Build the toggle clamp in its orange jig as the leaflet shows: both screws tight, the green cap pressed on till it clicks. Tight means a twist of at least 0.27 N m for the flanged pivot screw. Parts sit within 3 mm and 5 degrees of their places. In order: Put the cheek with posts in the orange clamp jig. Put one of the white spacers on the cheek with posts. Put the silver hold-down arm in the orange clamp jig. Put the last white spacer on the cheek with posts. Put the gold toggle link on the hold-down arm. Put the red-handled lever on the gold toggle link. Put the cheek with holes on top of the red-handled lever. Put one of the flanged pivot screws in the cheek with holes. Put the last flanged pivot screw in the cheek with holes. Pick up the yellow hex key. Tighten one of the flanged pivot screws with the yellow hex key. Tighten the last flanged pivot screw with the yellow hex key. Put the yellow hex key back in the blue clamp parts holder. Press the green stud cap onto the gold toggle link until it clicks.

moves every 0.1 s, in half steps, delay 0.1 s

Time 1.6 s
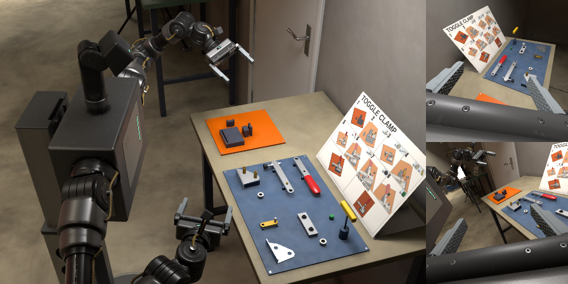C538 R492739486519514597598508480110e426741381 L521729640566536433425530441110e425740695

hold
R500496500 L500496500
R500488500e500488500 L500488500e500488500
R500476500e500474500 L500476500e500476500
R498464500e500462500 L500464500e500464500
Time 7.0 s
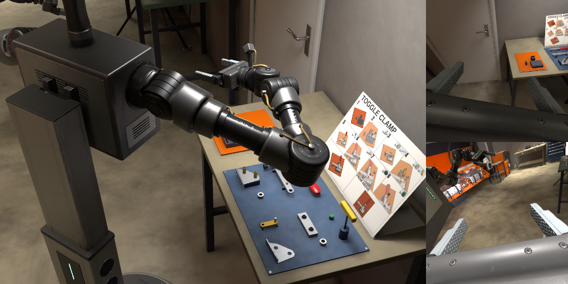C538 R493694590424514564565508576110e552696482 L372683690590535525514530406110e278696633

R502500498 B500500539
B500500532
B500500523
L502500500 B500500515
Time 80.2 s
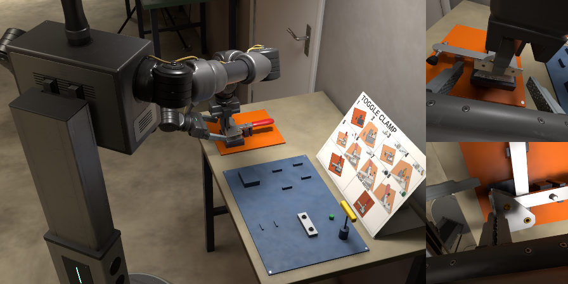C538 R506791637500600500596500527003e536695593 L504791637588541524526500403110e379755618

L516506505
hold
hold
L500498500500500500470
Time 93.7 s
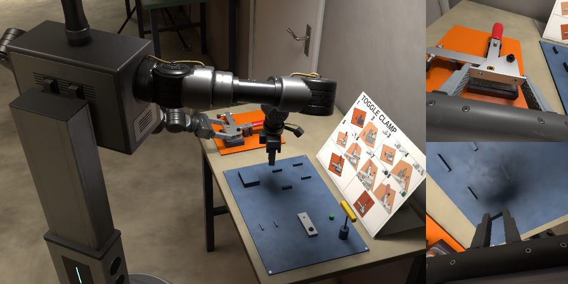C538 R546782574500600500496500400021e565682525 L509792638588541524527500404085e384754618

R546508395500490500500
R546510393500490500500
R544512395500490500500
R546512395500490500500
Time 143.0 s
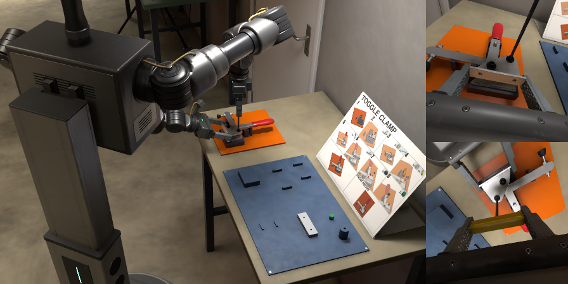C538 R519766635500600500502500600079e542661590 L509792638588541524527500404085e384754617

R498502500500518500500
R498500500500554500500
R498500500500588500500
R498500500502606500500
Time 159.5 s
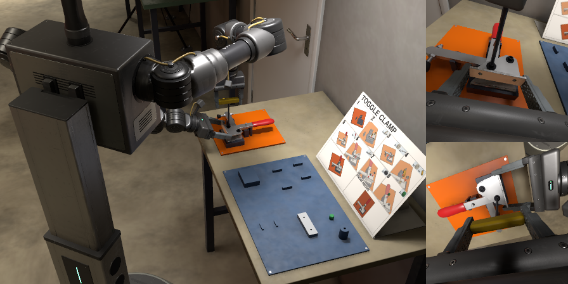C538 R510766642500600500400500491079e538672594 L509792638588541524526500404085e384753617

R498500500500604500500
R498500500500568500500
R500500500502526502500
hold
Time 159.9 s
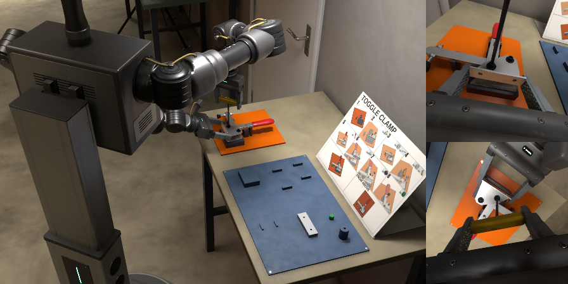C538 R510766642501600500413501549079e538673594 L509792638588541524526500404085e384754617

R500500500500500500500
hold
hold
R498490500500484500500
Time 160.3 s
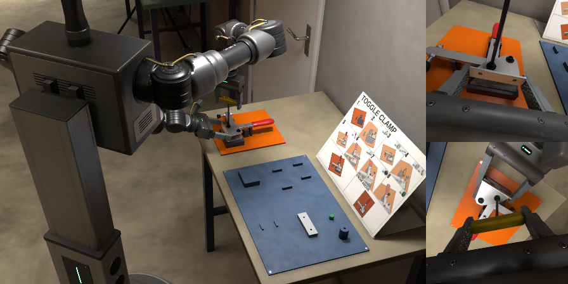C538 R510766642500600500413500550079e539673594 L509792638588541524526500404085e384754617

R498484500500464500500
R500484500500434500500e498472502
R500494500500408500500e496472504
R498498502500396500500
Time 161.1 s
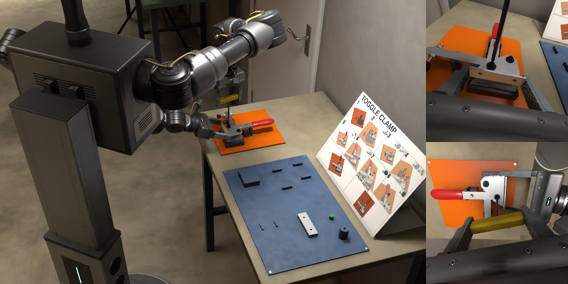C538 R510764642500600500418500442079e538666595 L509792638588541524526500404085e384754617

R498498502500390498500
R500498500500390498500
R500498500500390500500
R498500500500390500500
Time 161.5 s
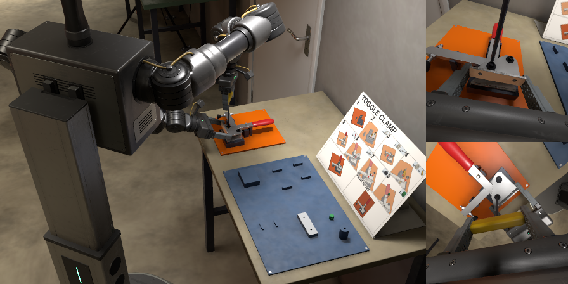C538 R510763642500600501484501401079e536662596 L509792638588541524526500404085e384754617

R498500500500392498500
R500500500500392498500e494488504
R500498500500392500500e502500498
R500498500500392500500
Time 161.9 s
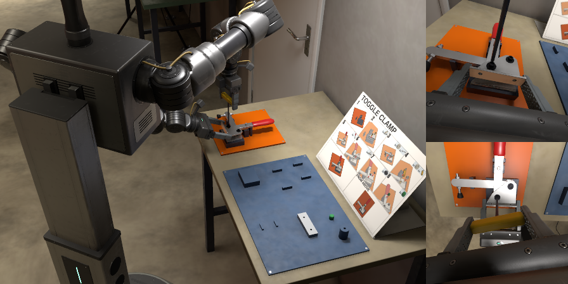C538 R509763642500600500559500420079e534659597 L509792638588541524526500404085e384754617

R500500498500392498500e504508498
R498500500500392498500
R498500500500390500500e500502500
R500498500500390500500e500502500
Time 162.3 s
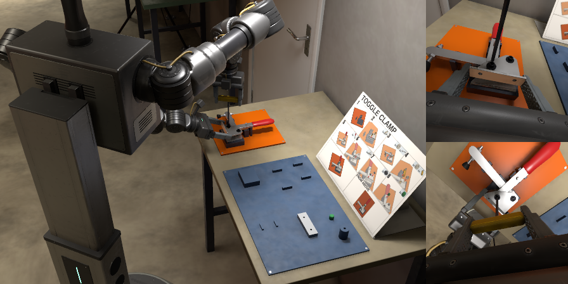C538 R509763642500600501599500486079e534659597 L509792638588541524526500404085e384754617

R500498500500390500500
R500500500500392500500e500500500
R500500500500392498500
R500500500500392498500e502502498
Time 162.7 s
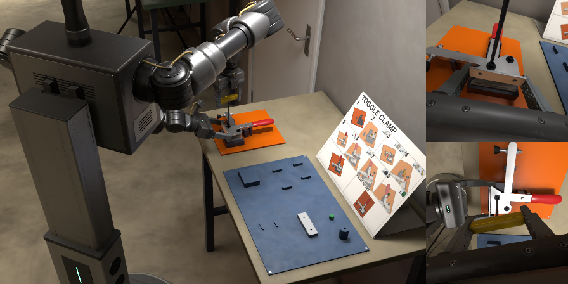C538 R509763642500600501579500561079e534659597 L509792638588540524527500404085e384754617

R498498500500392500500
R500500500498392500500e502502498
R500498500500398500500
R500500500500436500500
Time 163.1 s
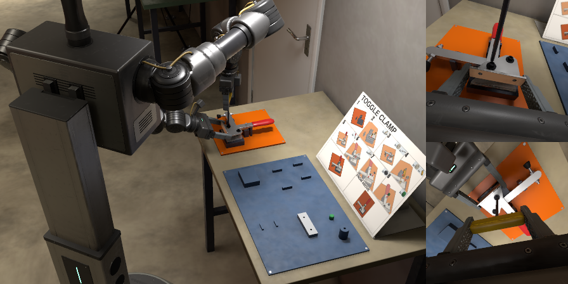C538 R509763642500600500513500599079e534659597 L509792638588541524527500404085e384754617

hold
hold
R498500500500500500500
hold
R500504498500500498500
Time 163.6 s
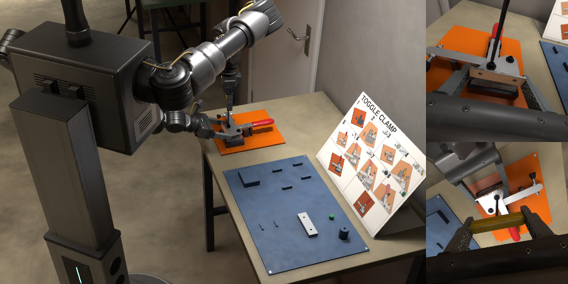C538 R509763642500600500493500600079e534658597 L509792638588541524526500404085e384754617

R500510498
R500512500
R500510502
R498506500500504500500
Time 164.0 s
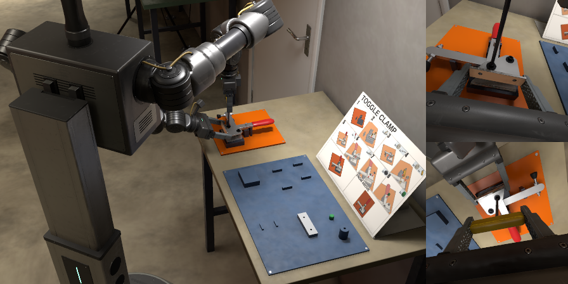C538 R510765641500600500493500600079e534659597 L509792638588541524526500404085e384754617

R498502500500516500500
R500500500500552500500
R500500500500590500500
R500500500500608500500
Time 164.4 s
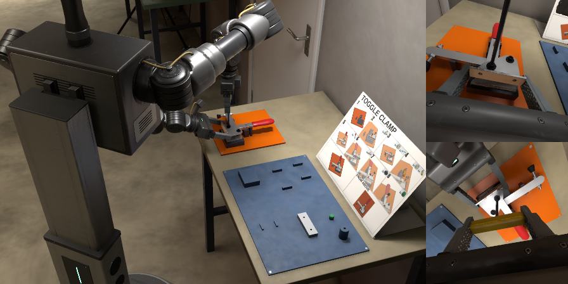C538 R509766641501600500519500598079e534661597 L509792638588541524526500404085e384754617

R500500500500610500500
R500500500502610500500
R498500500502610500500
R500500500502612500500
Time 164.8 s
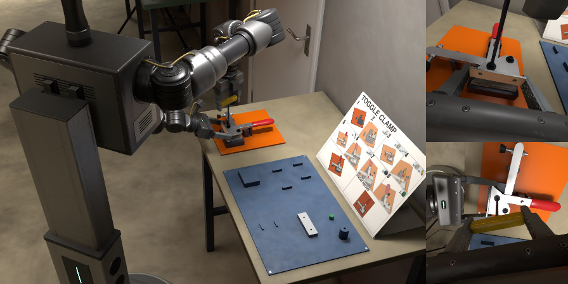C538 R509766641500600500584500554079e536666596 L509792638588541524526500404085e384754617

R500500500500610500500
R500500500500610500500
R498500500500610500500
R500500500500610500500e500502500
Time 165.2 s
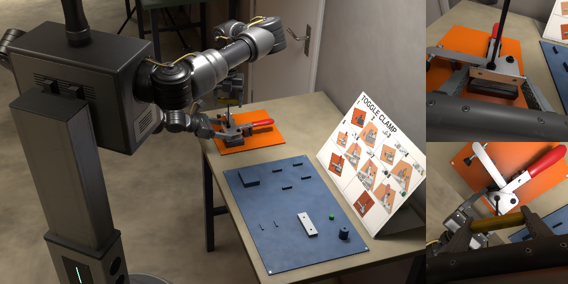C538 R509766642500600500597500477079e538671594 L509792638588541524526500404085e384754617

R500500500500610500500e496492502
R500500500500610498500
R500500500500610498500e498500502
R500500500500610500500
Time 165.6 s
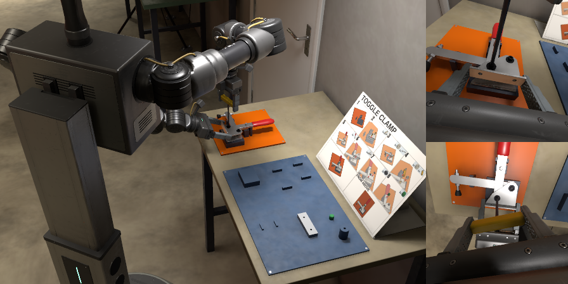C538 R509766642501600500551500414079e538672594 L509792638588541524526500404085e384754617

R500500500500612500500e498492504
R500500500500610500500
R500500500500612500500e500500502
R500500500500610500500e500496502
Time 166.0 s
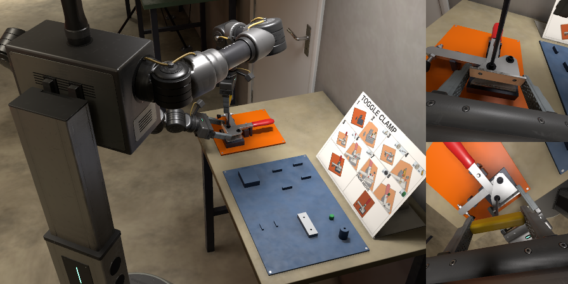C538 R509766642500600500472500404079e538672594 L509792638588541524526500404085e384753617

R500500500500608500500
R500500500500610500500e500496502
R500500500500610500500
R500500498500610500500e502504500
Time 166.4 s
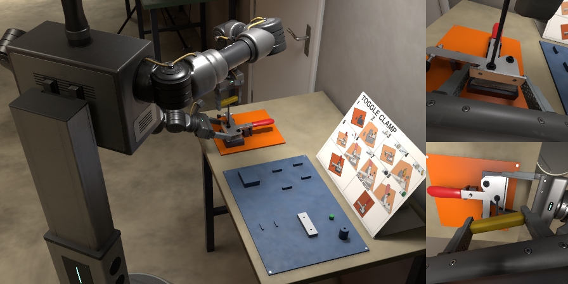C538 R510766642500600500411500454079e538672594 L509792638588541524526500404085e384754617

R500500498500610500500e500496500
R500500498500610500500
R500500500500602500500e502510502
R500500500500566500500
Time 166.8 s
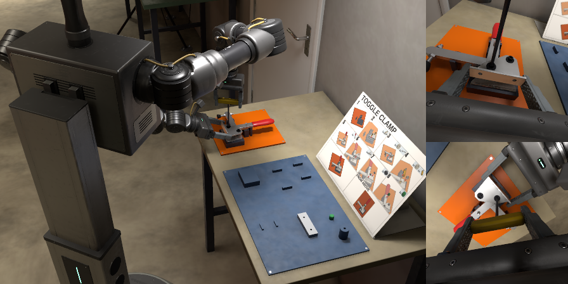C538 R509766642501600500405501531079e538673594 L509792638588541524526500404085e384755617

R500500500500526500500
hold
hold
R500490500498484500500
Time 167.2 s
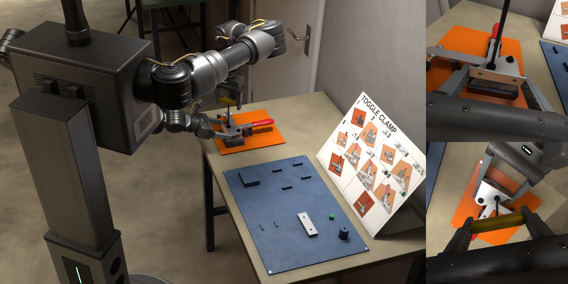C538 R510766642500600500413500549079e539674594 L509792638588541524526500404085e384754617

R500482500498464500500
R500484500500434498500
R498494500500408500500e496476504
R498500500498396500500
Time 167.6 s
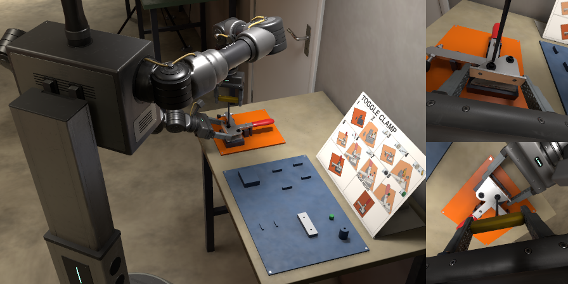C538 R510764641501600500401501517079e539671594 L509792638588541524526500404085e384754617

R498498502498392500500
R498500500500392500500
R498498500500392500500e492476505
R500500500500392500500
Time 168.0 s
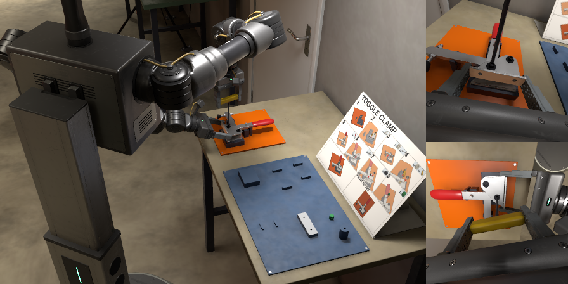C538 R509764642500600500419500442079e537667595 L509792638588541524526500404085e384754617

R500498502500392500500
R500500500500392500500
R498498500500390498500e487476509
R498500500500394498500
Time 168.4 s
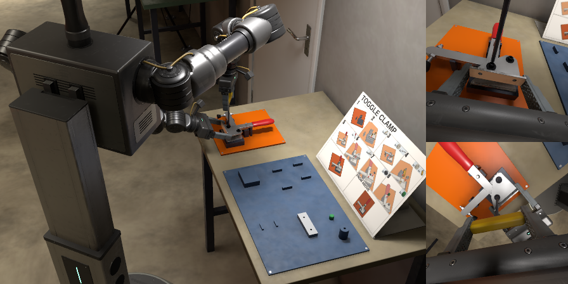C538 R510764642500600500484500401079e536663596 L509792638588541524526500404085e384755618

R498498500498392500500
R500500498498392500500e496492502
R500498500500390500500e502502498
R500500500500390500500
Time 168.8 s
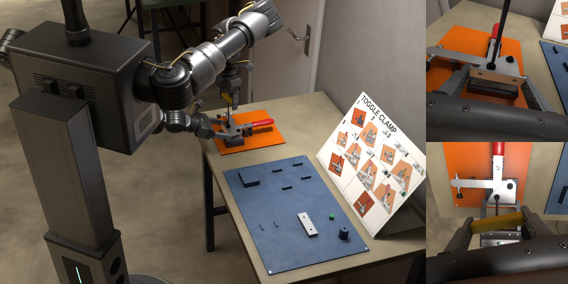C538 R509764641501600500559500419079e534659597 L509792638588541524526500404085e384754617

R500500500500390500500e500498500
R498500500500392500500e502502498
R498498500500390500500e502502498
R500498500500392498500e502504498
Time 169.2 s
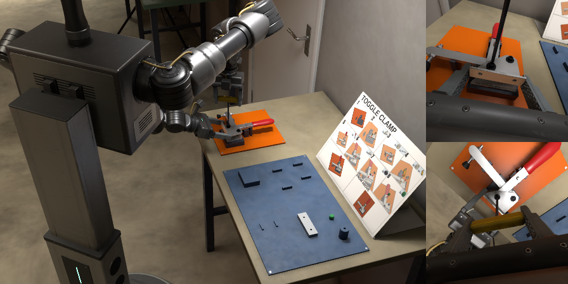C538 R509764641500600500599500486079e534659597 L509792638588541524527500404085e384754617

R500500500500392498500
R500500500498392500500e500500500
R500498500498390500500
R500500500498390500500e502504500
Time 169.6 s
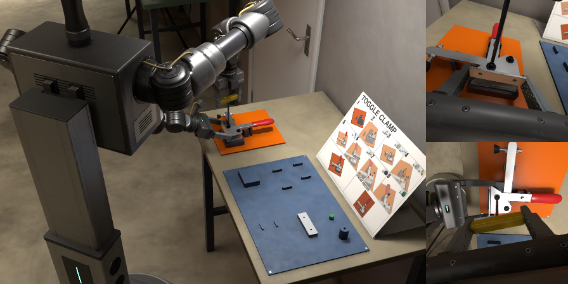C538 R509764642500600500579500561079e534659597 L509792638588541524526500404085e384754617

R500500500500392500500
R500500500500392500500e502502498
R500500500500400500500e502504498
R500498500498436500500
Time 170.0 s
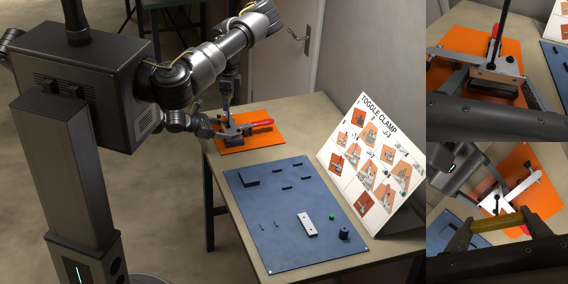C538 R509764641500600500513500599079e534659597 L509792638588540524527500404085e384754617

R500498500500476500500
hold
R498500500500500500500
hold
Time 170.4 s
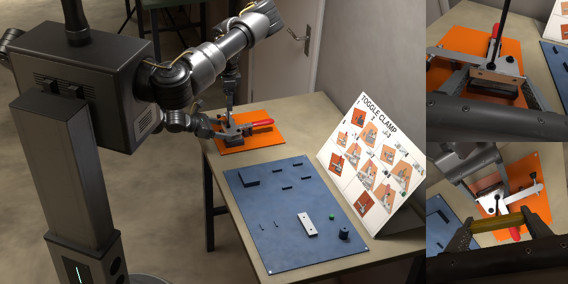C538 R510764641500600500493500600079e534659597 L509792638588541524526500404085e384754617

R500506500
R500510500
R500510500
R500508502
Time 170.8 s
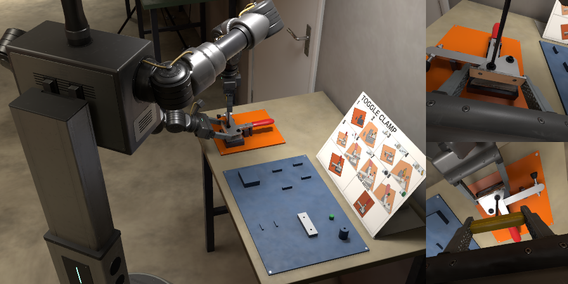C538 R510765641500600500493500600079e534660597 L509792638588541524526500404085e384754617

R500506500500504500500
R498502500500516500500
R498500500500554500500
R498500500500590500500
